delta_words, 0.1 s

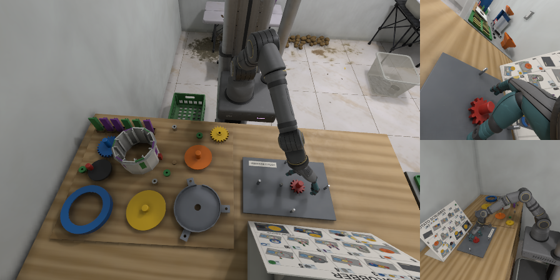R 333 731 273, -3 100 -3, 77 1 -64, 81, tips 13 -10 103, 18 90 104, 3 92 104. Base. Camera 1621, 0 85 53, 100 0 0

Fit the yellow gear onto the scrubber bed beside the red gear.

R left 39 up 39 away 31 tipaway 1 ccw 7t500495498i500503499m500502499
